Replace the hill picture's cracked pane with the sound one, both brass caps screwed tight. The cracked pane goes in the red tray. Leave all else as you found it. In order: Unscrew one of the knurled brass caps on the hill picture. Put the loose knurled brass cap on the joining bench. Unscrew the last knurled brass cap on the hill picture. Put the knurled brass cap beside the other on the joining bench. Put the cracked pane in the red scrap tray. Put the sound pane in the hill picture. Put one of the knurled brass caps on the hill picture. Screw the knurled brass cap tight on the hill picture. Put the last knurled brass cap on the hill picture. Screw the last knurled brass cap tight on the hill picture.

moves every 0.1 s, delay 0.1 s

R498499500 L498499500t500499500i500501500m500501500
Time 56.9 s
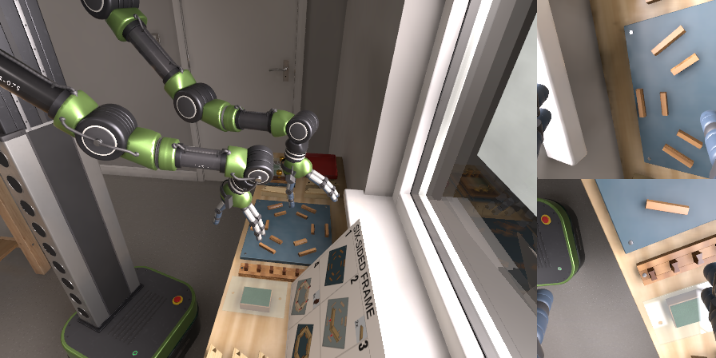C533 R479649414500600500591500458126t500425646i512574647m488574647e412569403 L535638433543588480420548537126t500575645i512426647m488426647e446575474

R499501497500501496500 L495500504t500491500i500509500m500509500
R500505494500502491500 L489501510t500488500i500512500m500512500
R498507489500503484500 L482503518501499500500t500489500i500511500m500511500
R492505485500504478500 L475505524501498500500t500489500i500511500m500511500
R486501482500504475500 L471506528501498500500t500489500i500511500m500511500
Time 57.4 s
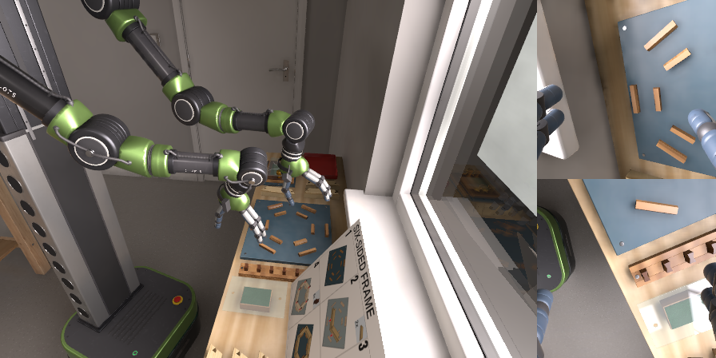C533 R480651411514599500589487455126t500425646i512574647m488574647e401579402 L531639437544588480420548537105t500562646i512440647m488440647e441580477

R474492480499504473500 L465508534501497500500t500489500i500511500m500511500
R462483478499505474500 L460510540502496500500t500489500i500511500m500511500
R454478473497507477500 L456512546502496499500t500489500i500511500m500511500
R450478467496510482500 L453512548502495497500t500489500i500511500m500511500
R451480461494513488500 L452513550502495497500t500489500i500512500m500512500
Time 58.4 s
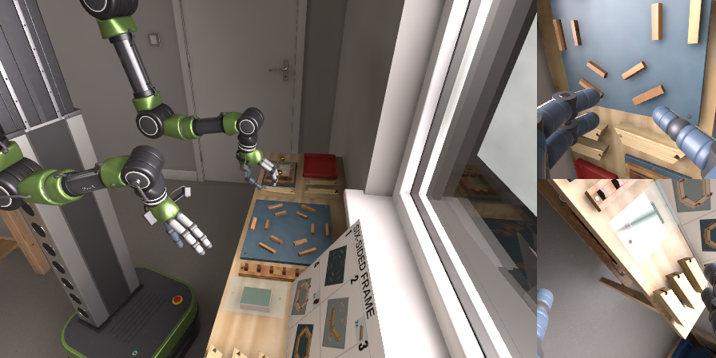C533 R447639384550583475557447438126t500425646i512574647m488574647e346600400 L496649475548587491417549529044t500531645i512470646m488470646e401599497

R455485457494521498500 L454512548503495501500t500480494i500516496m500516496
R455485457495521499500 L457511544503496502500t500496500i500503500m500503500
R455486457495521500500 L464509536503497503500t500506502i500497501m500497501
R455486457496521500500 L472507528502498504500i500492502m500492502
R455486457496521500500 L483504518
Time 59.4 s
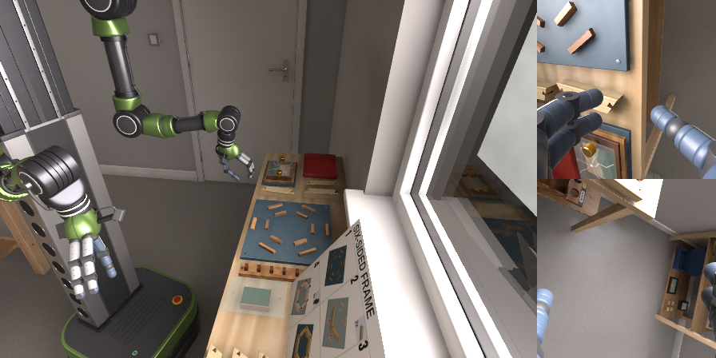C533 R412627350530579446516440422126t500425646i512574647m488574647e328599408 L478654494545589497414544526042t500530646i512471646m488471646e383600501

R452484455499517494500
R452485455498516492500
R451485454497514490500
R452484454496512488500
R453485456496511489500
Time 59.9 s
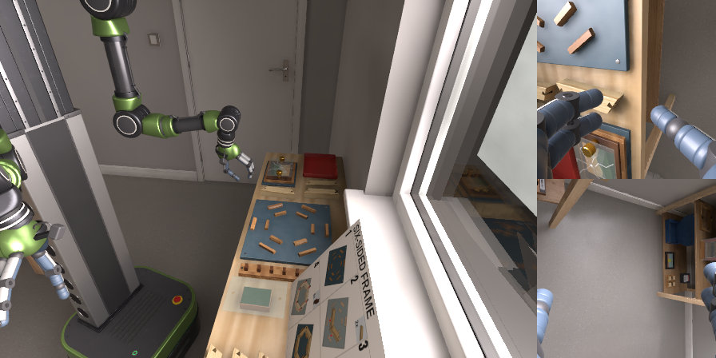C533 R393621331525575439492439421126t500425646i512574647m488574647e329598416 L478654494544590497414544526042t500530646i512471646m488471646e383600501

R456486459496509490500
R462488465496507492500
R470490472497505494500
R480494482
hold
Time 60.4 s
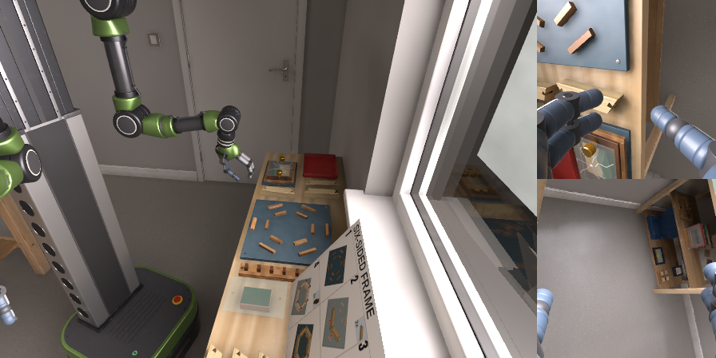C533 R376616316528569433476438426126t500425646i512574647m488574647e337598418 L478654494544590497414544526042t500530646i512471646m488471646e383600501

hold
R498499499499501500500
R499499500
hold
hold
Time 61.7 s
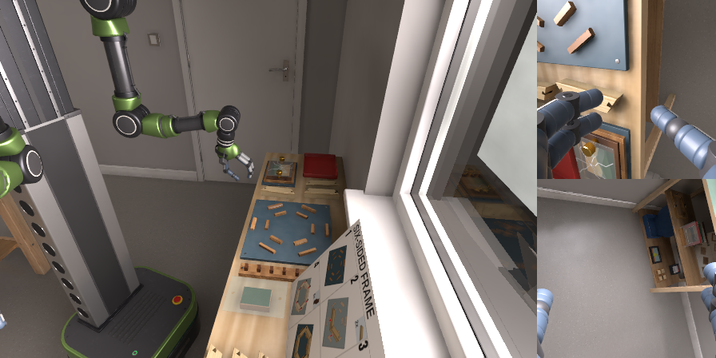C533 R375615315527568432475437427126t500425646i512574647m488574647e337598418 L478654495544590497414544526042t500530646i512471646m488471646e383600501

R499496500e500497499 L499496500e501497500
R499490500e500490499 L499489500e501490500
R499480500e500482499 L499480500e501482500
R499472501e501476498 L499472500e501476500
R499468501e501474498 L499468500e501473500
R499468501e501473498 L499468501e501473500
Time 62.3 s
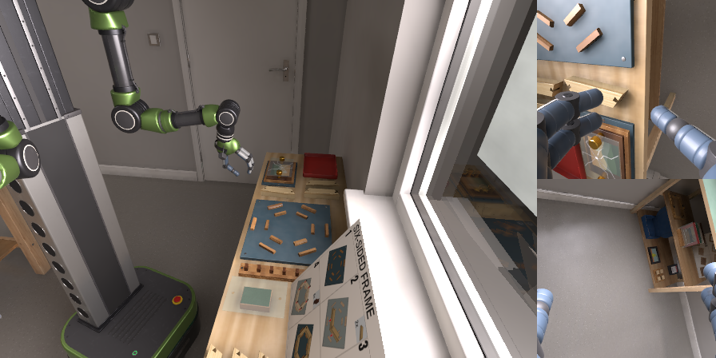C533 R375609315527568432475437427126t500425646i512574647m488574647e337594417 L478647494544590497414544526042t500530646i512471646m488471646e383596501

R499471500e500473499 L500471501e501473500
R499472500e500473499 L500472501e501473500
R499473500e500473500 L499473500e501473500
R499474500e500473500 L499473500e500473500
R499478501e500472502 L499477500e500473500
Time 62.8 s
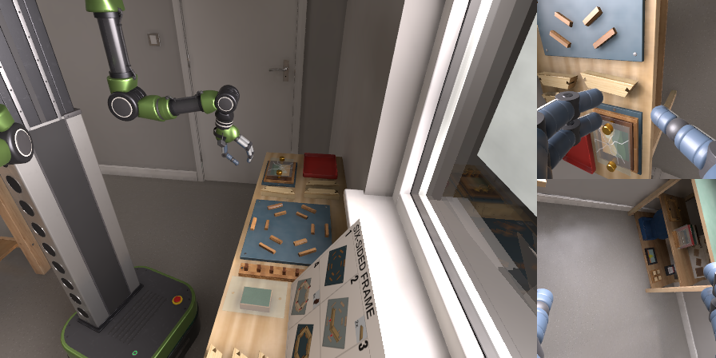C533 R375596315527568432475437427126t500425646i512574647m488574647e338581417 L478634494544590497414544526042t500530646i512471646m488471646e383582501

R499485501e499478503 Le500479500
hold
hold
hold
hold
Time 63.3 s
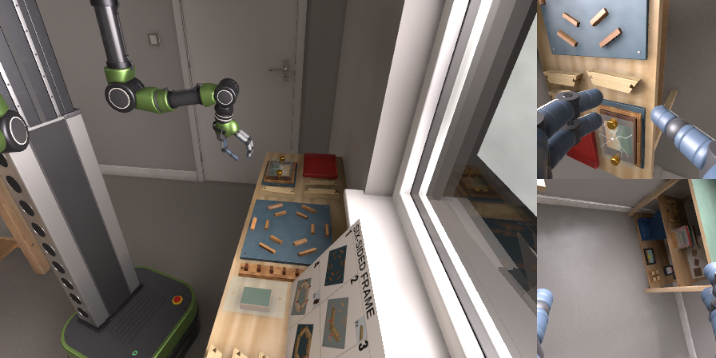C533 R375592315527568432475437427126t500425646i512574647m488574647e337576418 L478631494544590497414544526042t500530646i512471646m488471646e383577501

B501502500
B504510500
B510523500
B515536500
B519547500
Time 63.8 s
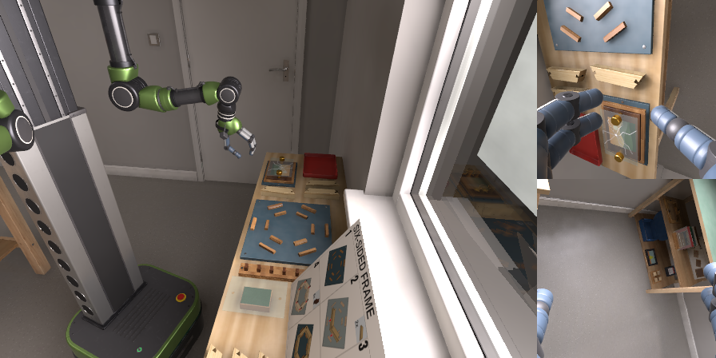C533 R381593320528568432474437426126t500425646i512574647m488574647e344575424 L484630500545589497414544526042t500530646i512471646m488471646e390577508

B522553500
B523555500
B522553500
B519548500
B516538500
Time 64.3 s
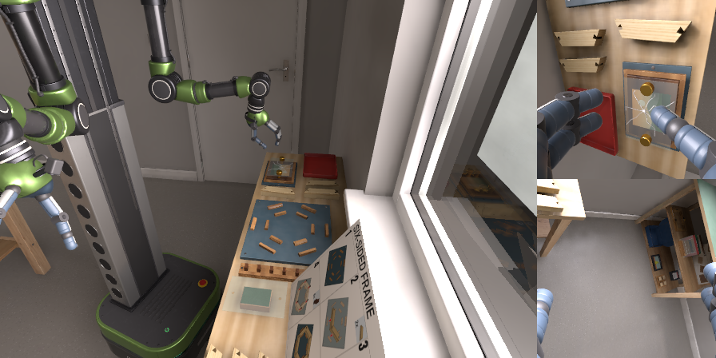C533 R404592342527568432475436427126t500425646i512574647m488574647e363576441 L507632521544590496414544526042t500530646i512471646m488471646e409577525

B511526500
R496501497 B505513500
hold
hold
hold
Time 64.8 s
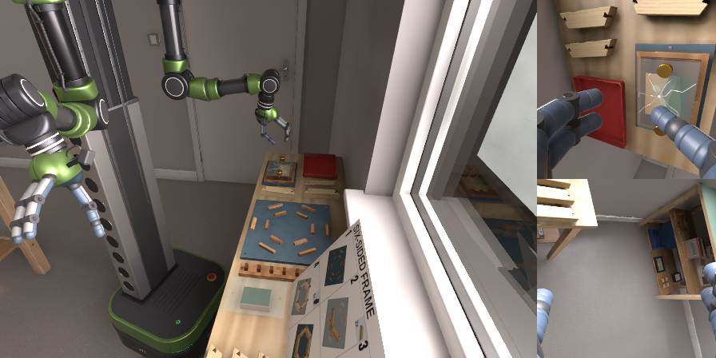C533 R411592348527568432475437427126t500425646i512574647m488574647e373576450 L514631527544590497414544526042t500530646i512471646m488471646e418577534

hold
hold
hold
hold
hold
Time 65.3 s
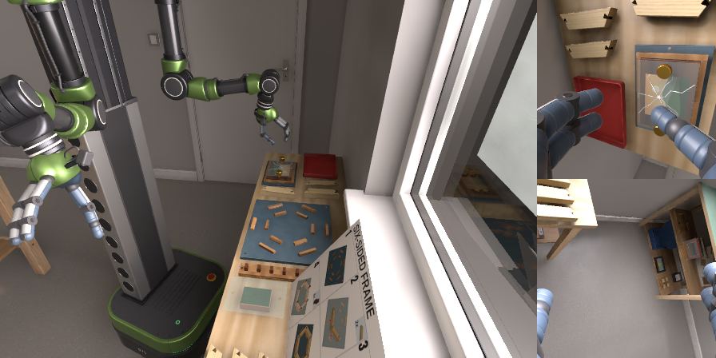C533 R411592348527568432475437427126t500425646i512574647m488574647e373576450 L514631527544590497414544526042t500530646i512471646m488471646e418577534

hold
L498507500500500502500
L499516501500500505500
L501530502501500509500
L502540502501500513500
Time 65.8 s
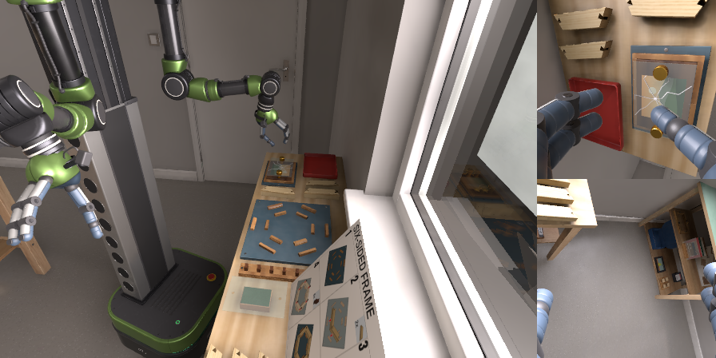C533 R411592348527568432475437427126t500425646i512574647m488574647e373576450 L513636527540591497412540526042t500530646i512471646m488471646e421577534

L502550503501500517500
L502555503501500520500
L502553502501500522500
L502548502502500523500
L501538501501500520500
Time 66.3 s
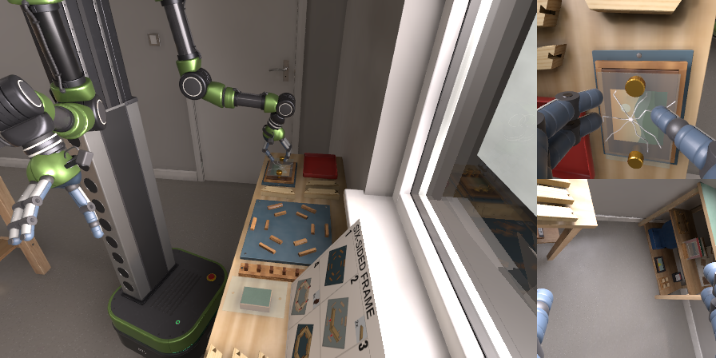C533 R411592348527568432475437427126t500425646i512574647m488574647e373576450 L514657528514599499405514527042t500530646i512471646m488471646e441576532

L500530501501500515500
L498523501500500509500
L498519501
L498512500
L498506500
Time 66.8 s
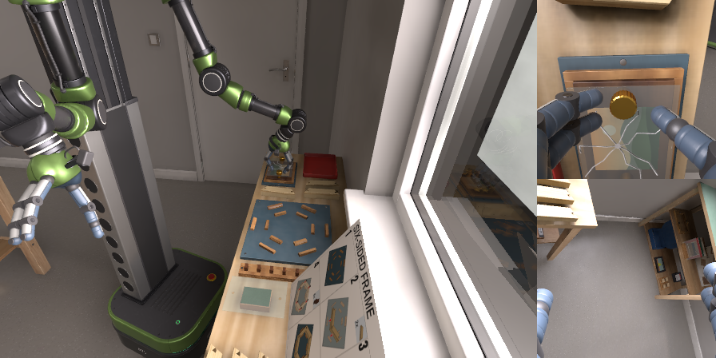C533 R411592348527568432475437427126t500425646i512574647m488574647e373576450 L514667529500600500404500527042t500530646i512471646m488471646e453572531

hold
hold
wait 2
L501500500
L503501501
L503501501501499500500
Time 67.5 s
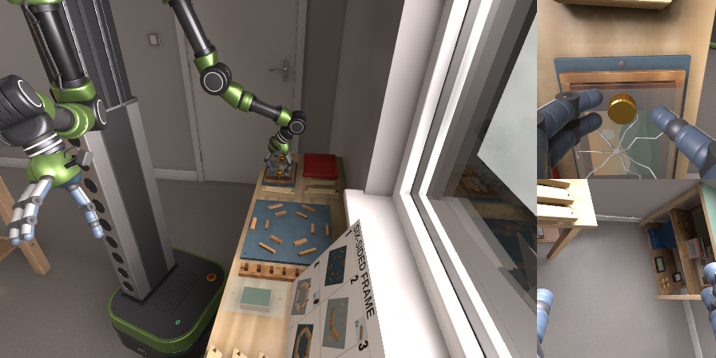C533 R411592348527568432475437427126t500425646i512574647m488574647e373576450 L514668528500600500404500527042t500530646i512471646m488471646e455572531

hold
L499500500
L499499500500500500500
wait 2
Lt500491500i500508500m500508500
Lt500487500i500512500m500512500
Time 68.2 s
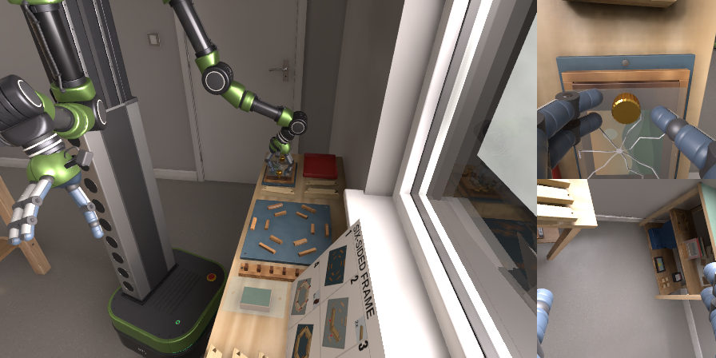C533 R411592348527568432475437427126t500425646i512574647m488574647e373576450 L515668529500600500403500526041t500530646i512472646m488472646e456571530

Lt500487500i500512500m500512500
Lt500495498i500503499m500503499
Lt500483493i500512496m500512496
Lt500472485i500521491m500520491
L500499500500494500500t500466479i500527487m500526487
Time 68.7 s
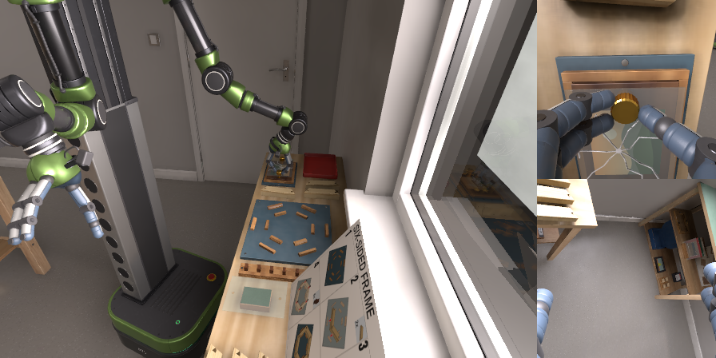C533 R411592348527568432475437427126t500425646i512574647m488574647e373576450 L515669529500600500403500526016t500517644i512483646m488485645e456571530

L500499499500484500500t500466478i500529485m500525487
L500499499500469500500i500530485m500525488
L501499499500454500500t500466479i500531485m500525488
L501499499500443500500t500466478i500532484
L501499499500437500500
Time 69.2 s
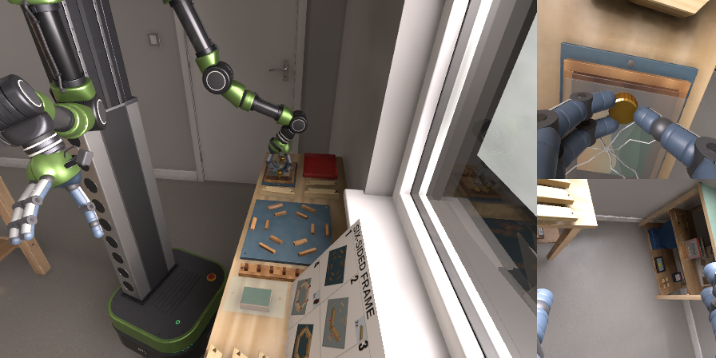C533 R411592348527568432475437427126t500425646i512574647m488574647e373576450 L514669529500600501400500498013t500515643i512483646m488487644e457571532

L502499499500435500500
L502500499499434500500
L503500499499434500500
L503500500499433499500
L503499500499433499500t500466479i500530485
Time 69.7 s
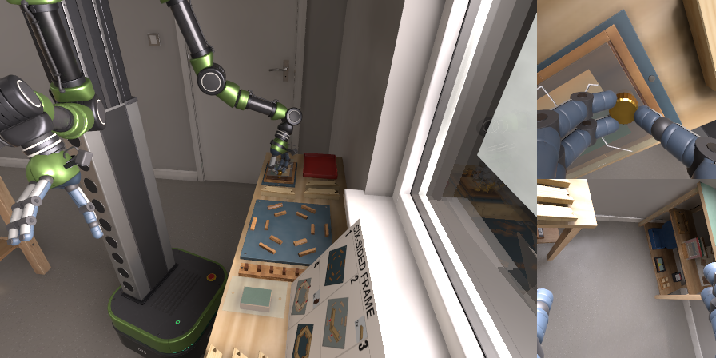C533 R411592348527568432475437427126t500425646i512574647m488574647e373576450 L514669528499600501445501416012t500515643i512483645m488487644e446574536

L504499501499433499500
L504499501499434499500
L504499502499434499500
L503499502500433499500
L503499502500433499500t500467480m500524488
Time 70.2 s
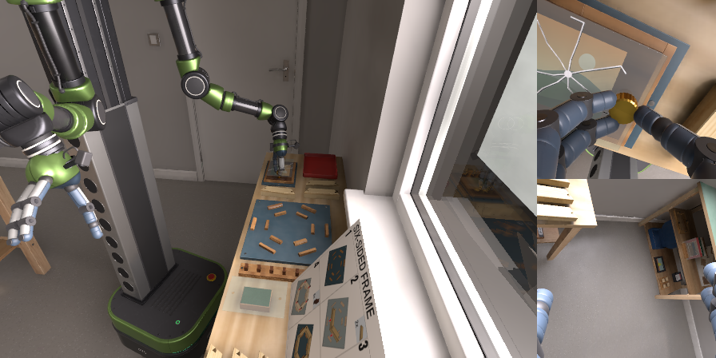C533 R411592347527568432475437427126t500425646i512574647m488574647e373576450 L515669528499600501534501406012t500515643i512483645m488487644e430577534

L502499503500436499500
L502499503500441498500
L501499503500447498500
L501499503500462497500
hold
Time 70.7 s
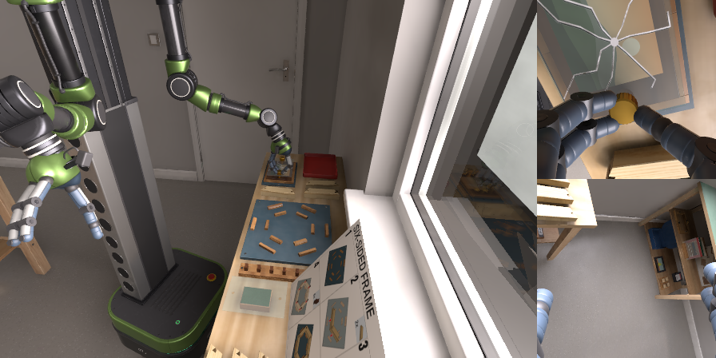C533 R411592347527568432475437427126t500425646i512574647m488574647e373576450 L515669528498600500592502462012t500515643i512483645m488487645e421577533

L500499503500491498500t500468481
hold
L500500503
hold
hold
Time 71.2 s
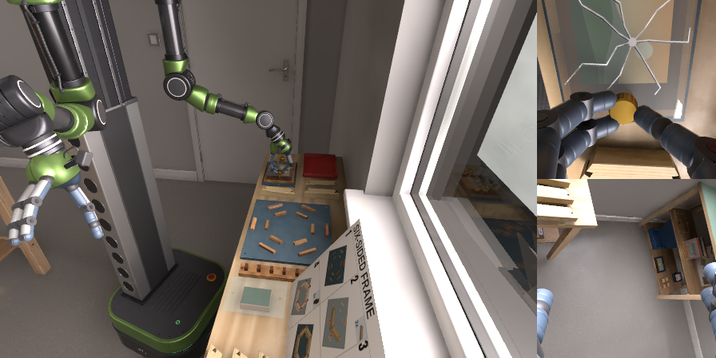C533 R411592347527568432475437427126t500425646i512574647m488574647e373576450 L516669528499600500597501474013t500515643i512483646m488487645e420577533

Lt500481491i500518493m500514494
L500499503500501499500t500498500i500502500m500501500
L500499503500502499500t500501500i500499500m500499500
L500499503500505499500t500502500i500498500m500498500
L500500502500518500500t500503499i500497499m500498499
L499499501500533500500t500505500i500495500m500494500
L500498500500547500500t500507501i500495501m500492501
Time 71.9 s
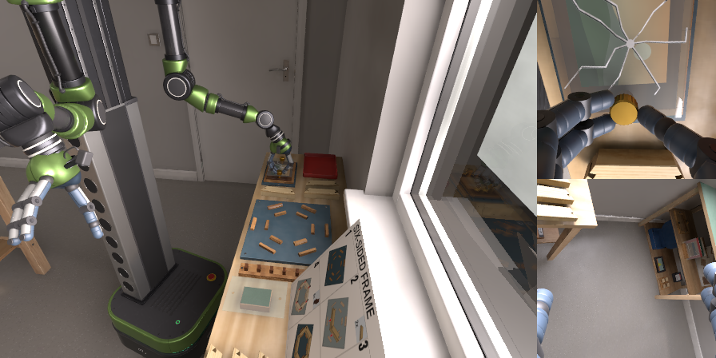C533 R411592348527568432475437427126t500425646i512574647m488574647e373576450 L515668528499600500593501464020t500519644i512480646m488483645e421577533

L500498500499559500500t500507502i500496501m500491502
L500497499499567499500t500504501m500495501
L500497499498572499500
L500498499498574499500i500499500
L499498500498575500500
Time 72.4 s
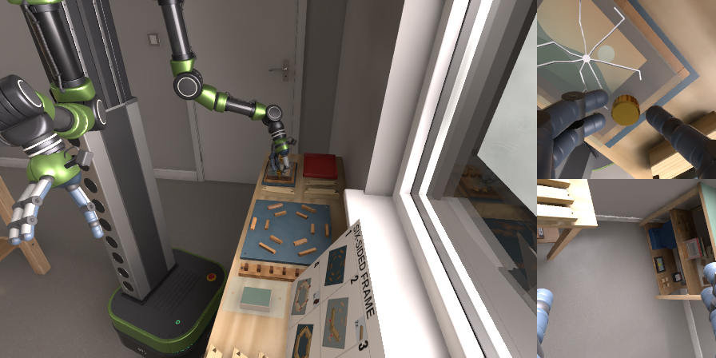C533 R411592348527568432475437427126t500425646i512574647m488574647e373576450 L515668528500600501543501410033t500526645i512476647m488475646e430577534

L499498500499575501500
L498498501500575501500
L498498501500574502500
L497499501500574502500
L497499501500574502500
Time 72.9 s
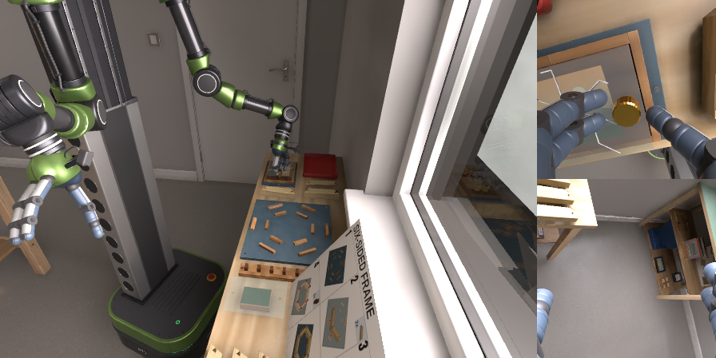C533 R411592348527568432475437427126t500425646i512574647m488574647e373576450 L515668528501600501443501418034t500526645i512475647m488475646e447574535

L498499501501575501500
L498498501501575501500
L498498501501575501500
L499498501501575501500
L499499501501574501500
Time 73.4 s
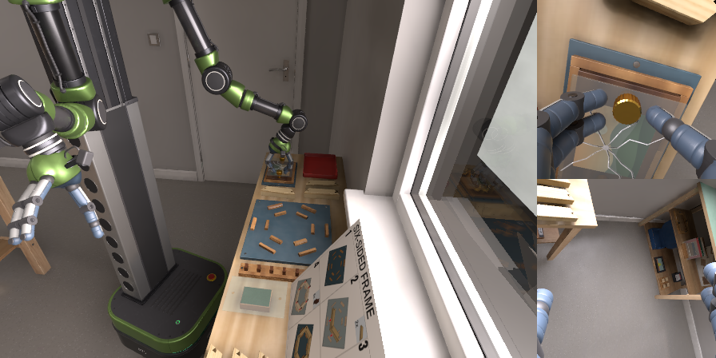C533 R411592348527568432475437427126t500425646i512574647m488574647e373576450 L515668529501600500402501518034t500526645i512475647m488475646e455572531

L499499501501574501500
L499499501501574500500
L499499501501575500500
L500499501501575500500
L500499501501575500500
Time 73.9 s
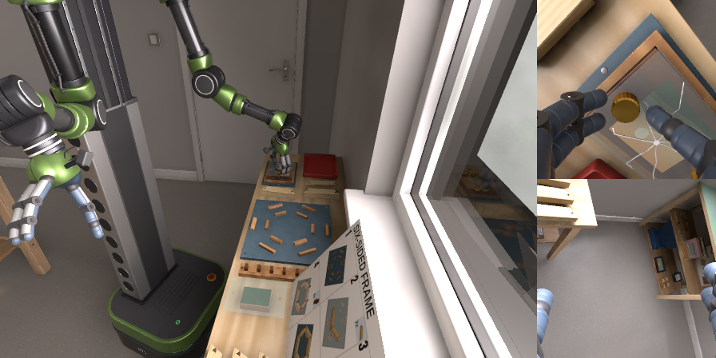C533 R411592348527568432475437427126t500425646i512574647m488574647e373576450 L515668529500600499466501594034t500526645i512475647m488475646e443575529

L500499500501575499500
L499500500500574499500
L499500500500574499500
L500501500500572498500
L500501499499565498500
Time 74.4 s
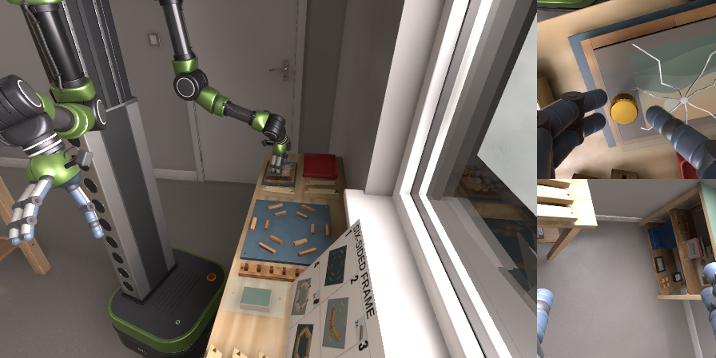C533 R411592348527568432475437427126t500425646i512574647m488574647e373576450 L515668529498600500556501583034t500526645i512475647m488475646e429577532

L500500499499557498500
L501499500499546498500
L502499501499530497500
hold
hold
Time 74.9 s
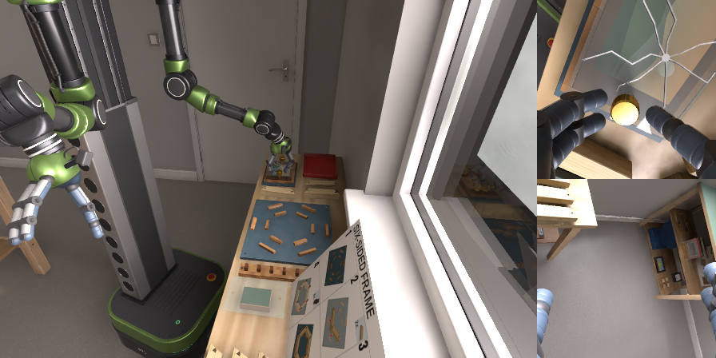C533 R411592348527568432475437427126t500425646i512574647m488574647e373576450 L516668528499600500598501521034t500526645i512475647m488475646e421577534

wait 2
L499499500500500500500
Lt500499500i500502500m500502500
Lt500496500i500505500m500509500
Lm500506500
Lt500496500i500505500
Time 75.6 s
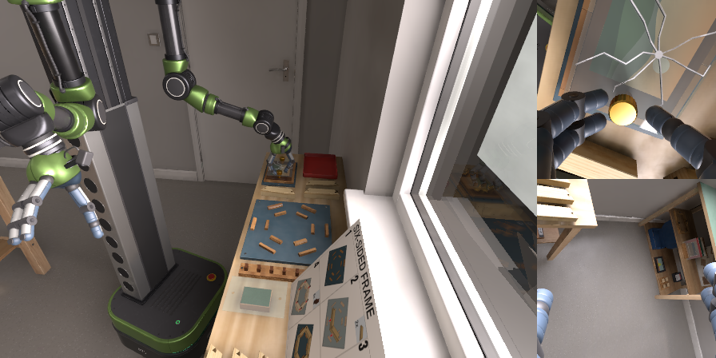C533 R411592348527568432475437427126t500425646i512574647m488574647e373576450 L516668528500600500599500516028t500524645i512478647m488479646e420577534

Lt500496500i500505500m500504500
Lt500496500
Lt500496500i500503500
Lt500496499i500504499m500503499
Lt500489495i500511496m500510496
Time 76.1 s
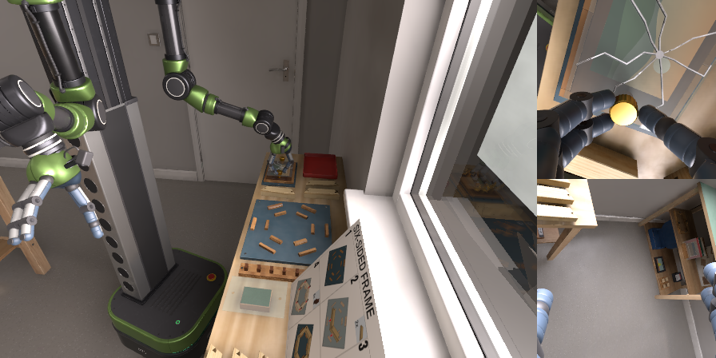C533 R411592348527568432475437427126t500425646i512574647m488574647e373576450 L516668528500600500599500516019t500518645i512482647m488482647e420577534

L500500501t500484492i500515494m500514494
L500500501500499500500t500485493i500514494m500513495
L499499501500487500500t500484493i500515494m500514495
L499499501500472500500t500483492i500517493m500516494
L499499501500459500500t500482492
L499499501501447500500
